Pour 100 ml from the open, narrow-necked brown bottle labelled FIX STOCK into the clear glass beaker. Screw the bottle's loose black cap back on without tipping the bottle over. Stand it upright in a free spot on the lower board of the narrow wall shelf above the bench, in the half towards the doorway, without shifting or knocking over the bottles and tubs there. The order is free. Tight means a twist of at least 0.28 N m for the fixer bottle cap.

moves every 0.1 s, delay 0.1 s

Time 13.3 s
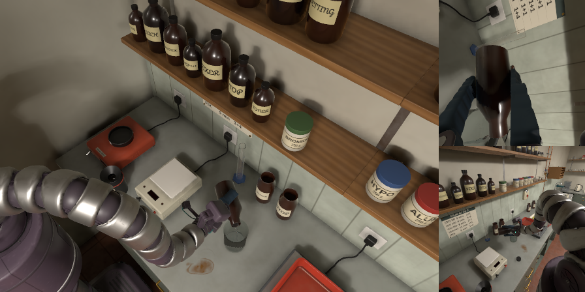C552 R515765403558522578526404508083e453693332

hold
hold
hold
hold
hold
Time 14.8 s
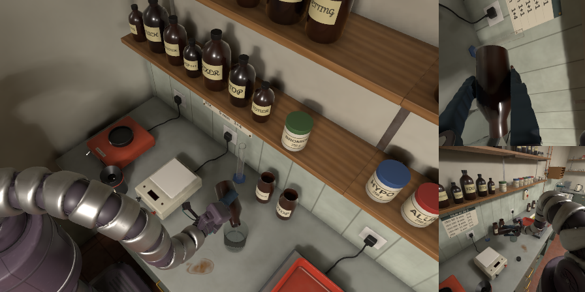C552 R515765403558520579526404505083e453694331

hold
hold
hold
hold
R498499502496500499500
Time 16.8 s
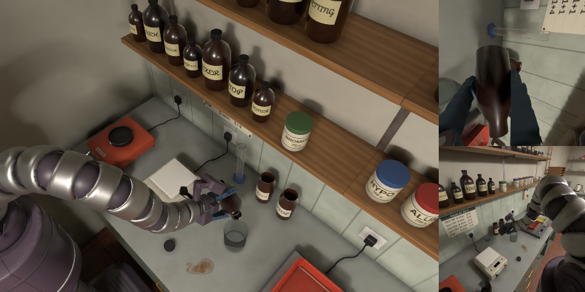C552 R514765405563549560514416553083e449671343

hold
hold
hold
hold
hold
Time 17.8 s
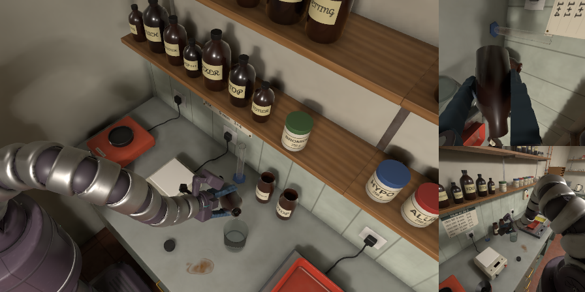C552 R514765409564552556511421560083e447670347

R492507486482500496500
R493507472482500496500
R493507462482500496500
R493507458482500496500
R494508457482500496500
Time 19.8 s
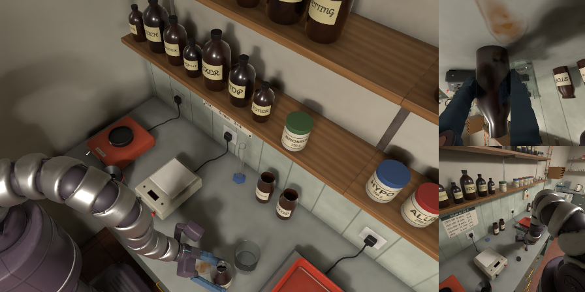C552 R507803346579561498503500600083e444697341

hold
hold
R499498500
hold
hold
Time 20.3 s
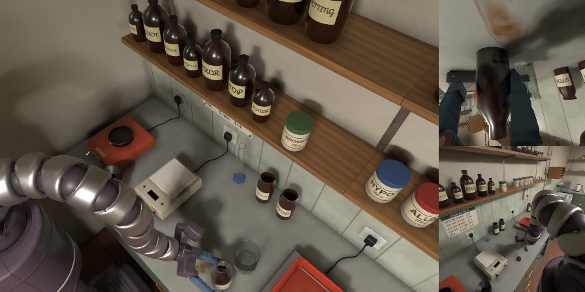C552 R506804346579562497504500600112e444697342

hold
R498495502
R498490504500500501504
R497481505500500504500
R495472506500499508500
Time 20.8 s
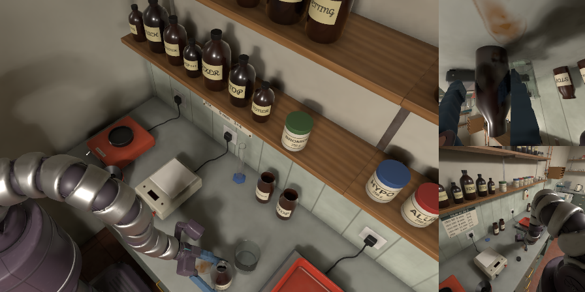C552 R506802347578562497504500600112e444695342

R492464506501498512500
R489460504501497516500e504433488
R486455502500495519500
R482453502500492522494
R475458507499486522500
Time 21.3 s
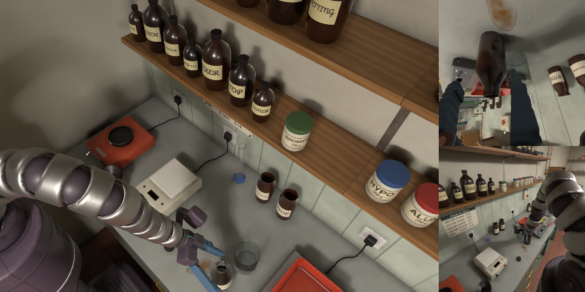C552 R502783349562578499500501600116e445665338

R467468511497479520487
R459482513494472518500
R454492514494466515490
R450497515493462514500
R450498515493461514492
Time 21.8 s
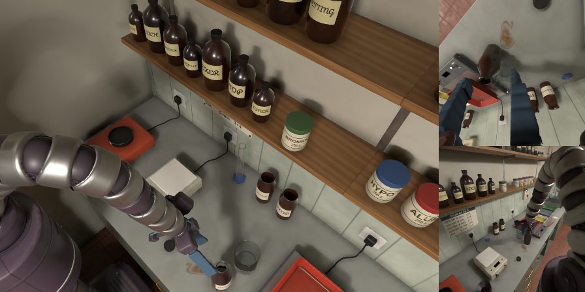C552 R484769355533594510459505591092e442639340

R453504515494464513500
R456511514494466511497
R460522512494468507500
R464533510494471505500
R467539509494473503500
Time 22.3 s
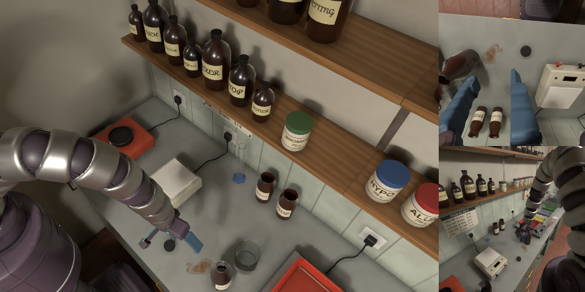C552 R461774363508599511411502545081e441640346

R469542510495474502495
R472540510496476501500
R472539508496477501500
R478530506496481500500
R483519505497487500500
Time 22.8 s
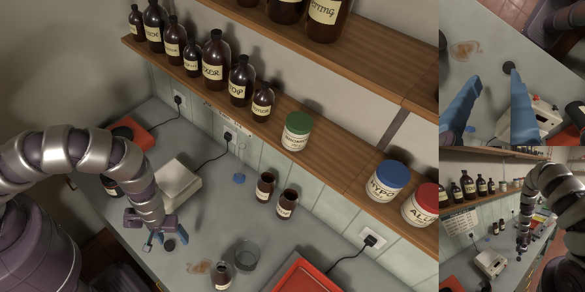C552 R446797368500600503400500498076e445660363

R490509503499494500500
hold
hold
hold
R500504500
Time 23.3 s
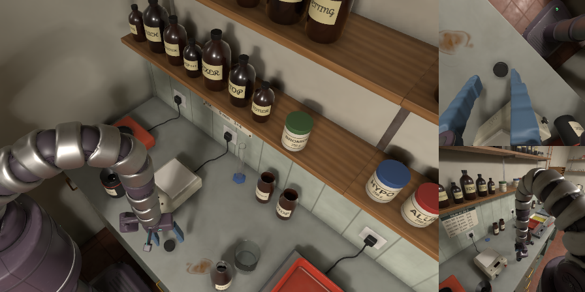C552 R442803369500600500401500486076e444666370

R501510499
R501517498
R501522498500499499500
R502521499
R503516500500500499489
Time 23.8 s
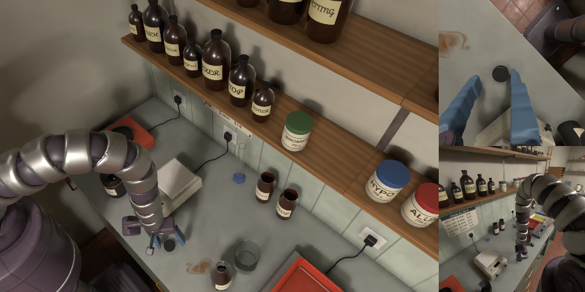C552 R443811368499600500401499486076e446674370

R501511500
R501507500500500499484
hold
R501499500
R501499500500500499460
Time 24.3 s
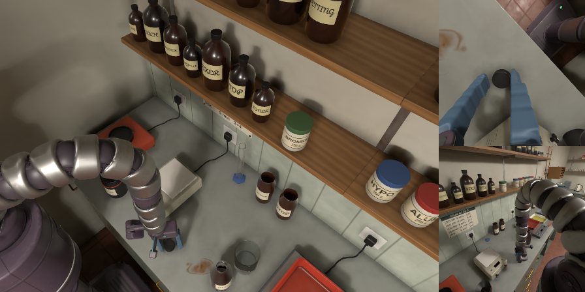C552 R444817368500600500401500486058e447680370

R500499500500500499460
R499499500500500500460
R499499500500500500490
R499499500500500500490
R499499500500500500490
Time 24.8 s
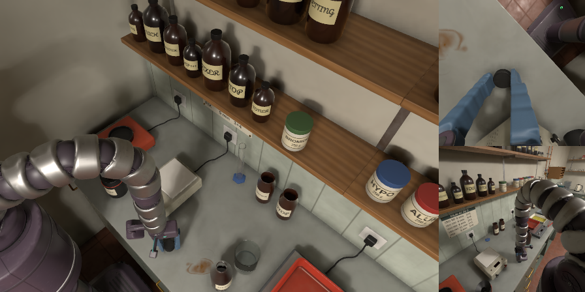C552 R445817368500600500401500486044e447680370

hold
hold
hold
hold
R499493500
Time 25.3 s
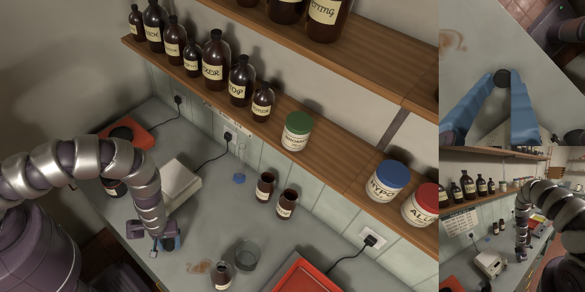C552 R445817368500600500401500486044e447680370

R500485499500499499500
R502471497500494500500
R504460495500489501500
R510451492500482501500
R514445490500476501500
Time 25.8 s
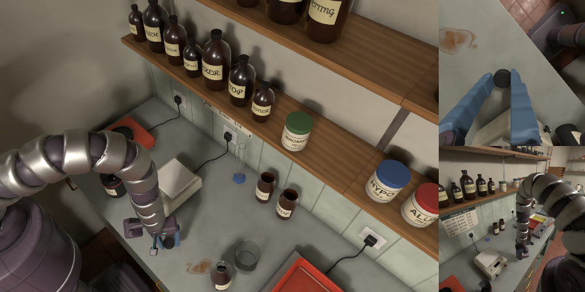C552 R446806367501600500403501478044e445669368

R515442488499474501500
R515443488499473501500e491451464
R517450486499475502500e492461463
R521457484498477501500e491472463
R526473481498482501500e497490468
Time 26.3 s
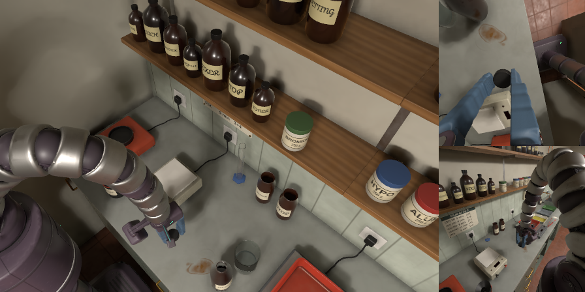C552 R455777361501600502423502436044e442642349

R533484477498486500500e503501476
R535493475498490499500
R536496474498491498500
R537497472497491498500
R537498472497491498500
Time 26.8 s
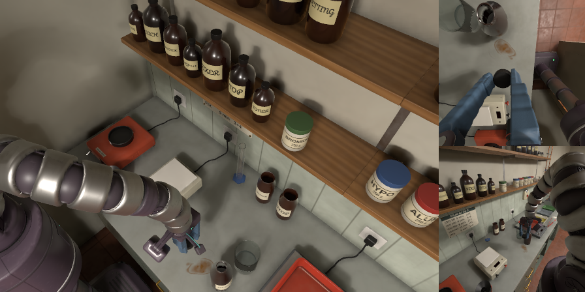C552 R472769349499600503442502418044e441642333

R535499473496492498500
R531499475496492498500
R525498481497494498500
R515499488498496499500
R505499494
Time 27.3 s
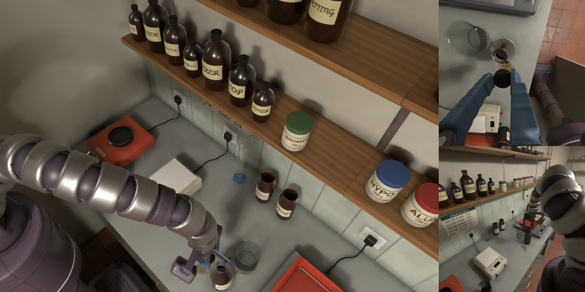C552 R490768337500600502454501411044e448648336

R500499498
hold
hold
hold
hold
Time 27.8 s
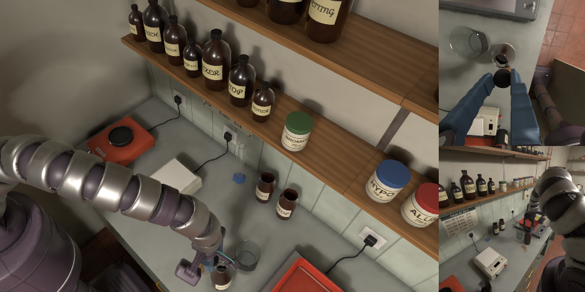C552 R492769335500600500456500410044e449649337

R498498499
R498498498
hold
hold
hold
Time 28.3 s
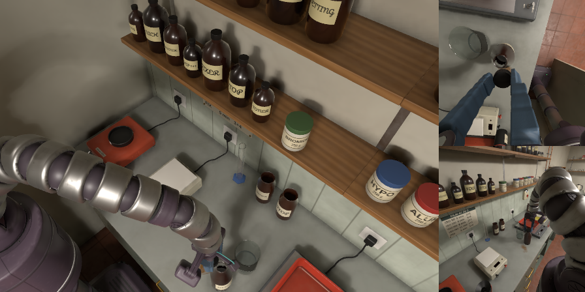C552 R492769335500600500456500410044e449649336

R502500498
R507501496
R513503493
R517504493499500499500
R513506494
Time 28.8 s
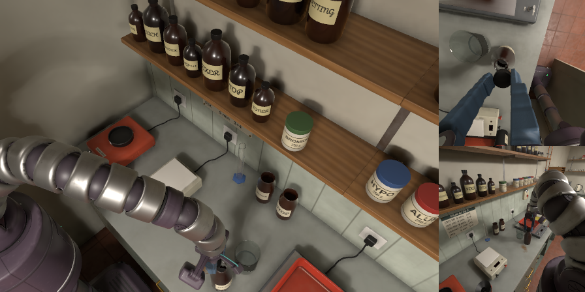C552 R495770333499600501456501410044e452652338

R508507496
R502507499
R499508500
R498508500
R498508500
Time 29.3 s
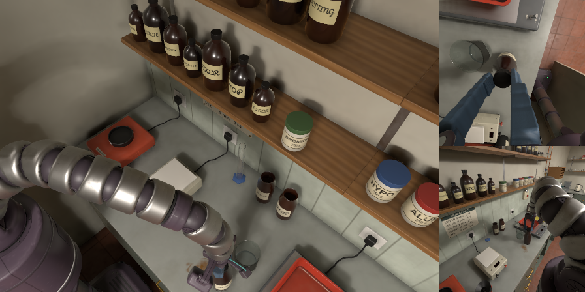C552 R500774331500600500456500410044e456657340

R498506500
R498503500e503501497
R497504500500505500500e504502497
R496506501500513500500e499506502
R494506502499523500500
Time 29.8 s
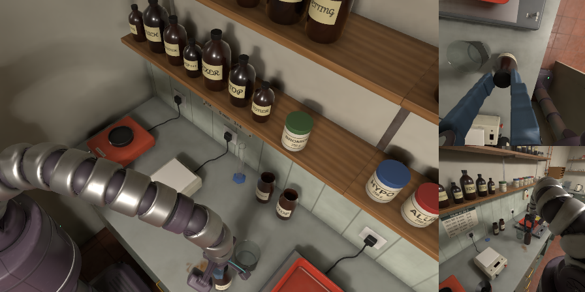C552 R500777331500600501453501411044e457659338

R494506504499531500500
R494506505500534500500
R495506505499535500500
R496506506499535500500
R496506506500535500500
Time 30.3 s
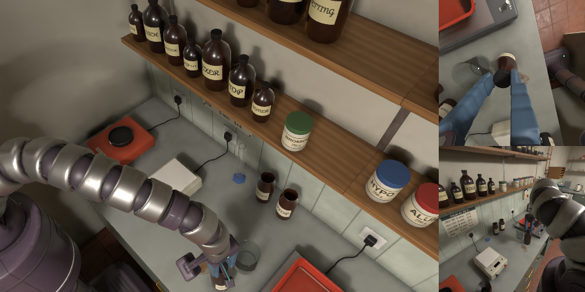C552 R498777334500600500414500449044e454660342

R498506506500534500500e498509509
R499506506499535500500e500505506
R500506506500535499500e501505505
R501506506500535499500e501505505
R502506506500535500500e503506505
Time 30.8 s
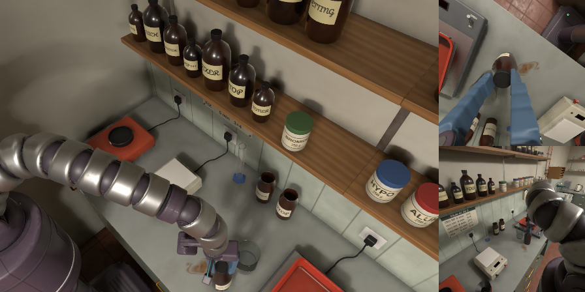C552 R497777337500600500401500512044e452662347

R503506506501535499500
R504506505500534499500e502508507
R504506505500535499500e502509507
R505506504500535499500e502508505
R506506503500535499500e505509505
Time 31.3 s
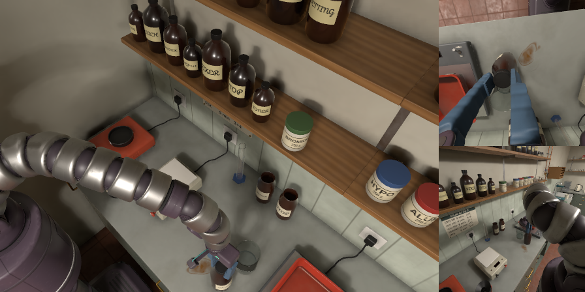C552 R498777340500600500428500569044e453664350

R506506502500534498500
R506506502500535498500
R506506501500535499500
R506506500500535499500e505510502
R506507499500534498500
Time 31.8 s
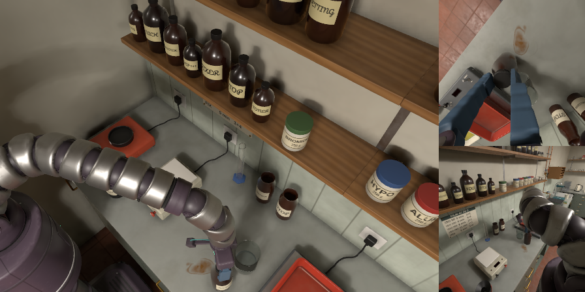C552 R502778342499600500486500599044e454669354

R506507498500534499500
R506507497500534498500
R505507496500535498500
R504507495500535498500
R504507495500535499500e503508498
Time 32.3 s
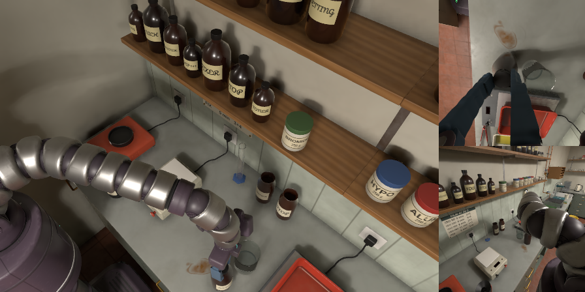C552 R505778341500600500549500587044e455673355

R504507494500535499500e504504494
R503507493500535499500
R502508493500535498500
R500508493499535498500e500505496
R500508492499534499500e502502495
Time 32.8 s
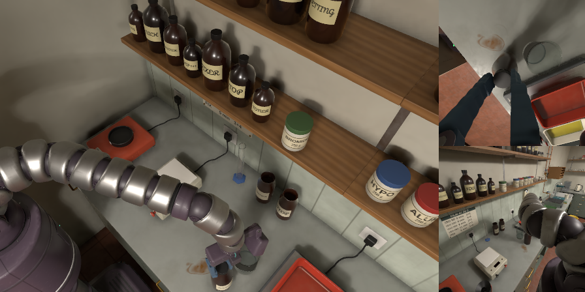C552 R507778339500600500592500539044e457676353

R499509492500535499500e500504495
R497509492500535498500
R496509492500535498500e498503496
R496509493499535499500e499499494
R495510493500535499500
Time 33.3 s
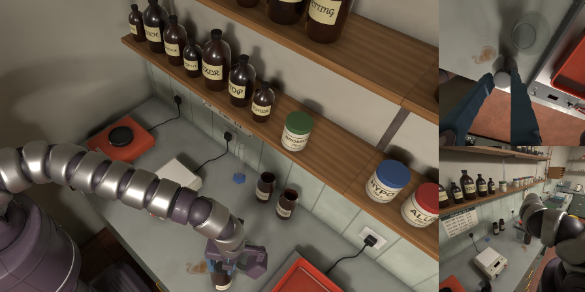C552 R508778335500600500597500476044e457676351

R493510494500536499500
R492510493499536499500e496503498
R492510495499536500500e497500498
R491510496499536500500
R492510496499536500500e496503500
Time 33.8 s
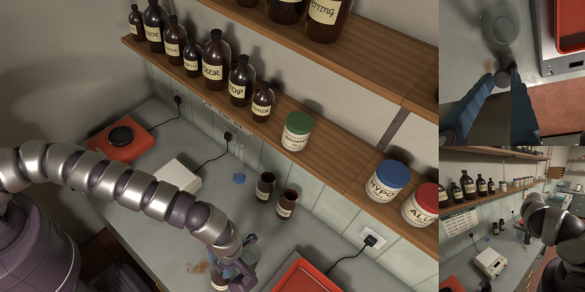C552 R506778332500600501563501422044e457674348

R492510497499535500500e497500499
R492510498499530500500e497502500
R493510499499524500500e495507504
R494509500498514501500e498509505
R495509500498505501500e500508504
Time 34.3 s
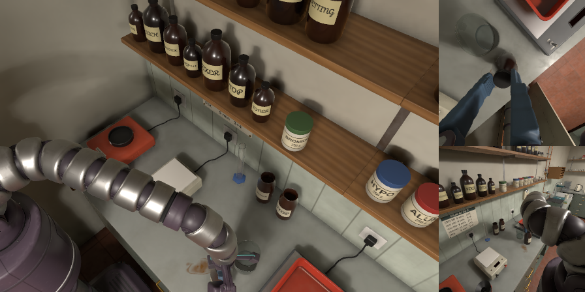C552 R503778331501600501512501401044e454672348

hold
hold
R496505499
R496501499499501501524e502497499
R496500500
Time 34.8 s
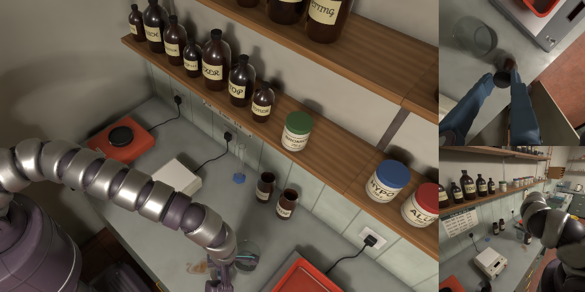C552 R503778331501600501508501400044e454672348

hold
R499497500
R499496500
R501492497500495500500
R504488495500488500500
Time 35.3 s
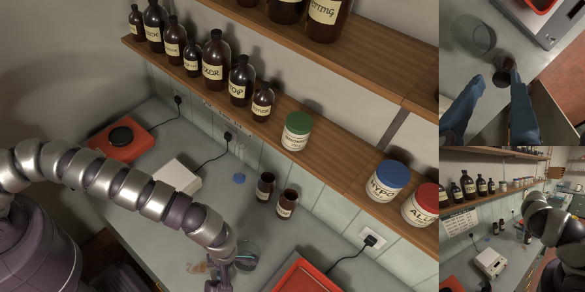C552 R502779331500600500507500400068e454671347

R506486495500477500500
R507486498500467500500
R507487502500461500500
R506490505500459500484
R502494508501458500500
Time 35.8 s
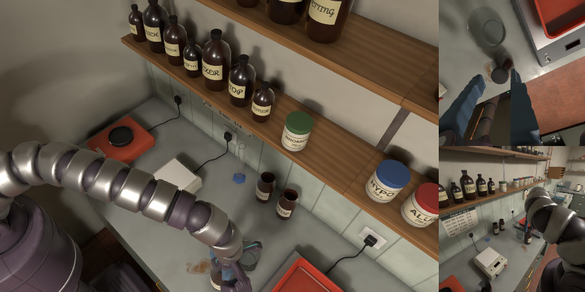C552 R507772329500600500553500415068e457665345

R498496510501457500470
R495497511501457500500
R493498511501457501487
R496499509501459500500
R494502508501464501500
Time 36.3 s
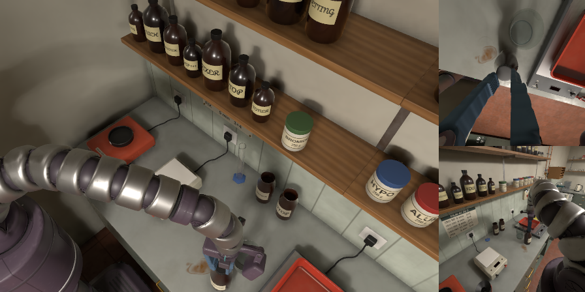C552 R507771335500600499598499481027e459658343

R495503505501474500500
R498504503501483500500
R498505501501492500500
R498506501
R497507500
